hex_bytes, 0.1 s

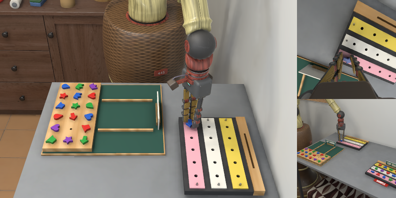R 146 817 887, 0 100 1, 44 0 -90, 27. Base. Camera 871, 0 64 77, 100 -1 0

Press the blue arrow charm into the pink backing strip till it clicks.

8007FA821800800800E74800800800
